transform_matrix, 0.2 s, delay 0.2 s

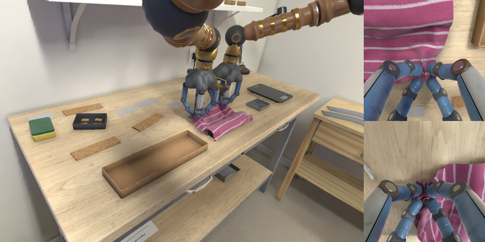R 658 -372 955, 0 0 -100, -70 71 0, 18, tips 0 -20 178, 19 0 178, 0 18 178, -20 0 177. L 653 -202 955, 0 0 -100, -70 71 0, 18, tips 0 20 179, 18 0 178, -1 -17 178, -19 0 177. Base. Camera 161 407 1367, 59 -63 -51, -68 -72 10
right matrix: -0.710 -0.704 -0.001 0.658 -0.704 0.710 0.000 -0.372 0.000 0.001 -1.000 0.955; gripper: 0.018; thumb: 0.000 -0.020 0.178; index: 0.019 0.000 0.178; middle: 0.000 0.018 0.178; ring: -0.020 0.000 0.177
left matrix: -0.715 -0.699 -0.002 0.653 -0.699 0.715 -0.001 -0.202 0.002 0.001 -1.000 0.955; gripper: 0.018; thumb: 0.000 0.020 0.179; index: 0.018 0.000 0.178; middle: -0.001 -0.017 0.178; ring: -0.019 0.000 0.177
base: 0.000 0.000 0.000

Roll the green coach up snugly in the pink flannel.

right matrix: -0.710 -0.704 0.001 0.658 -0.704 0.710 0.000 -0.373 -0.001 0.000 -1.000 0.956; gripper: 0.040; thumb: 0.000 -0.030 0.179; index: 0.031 0.000 0.179; middle: 0.000 0.031 0.179; ring: -0.029 0.000 0.179
left matrix: -0.715 -0.699 0.000 0.654 -0.699 0.715 -0.001 -0.201 0.001 -0.001 -1.000 0.955; gripper: 0.042; thumb: 0.000 0.031 0.179; index: 0.030 0.000 0.179; middle: 0.000 -0.031 0.179; ring: -0.031 0.000 0.179
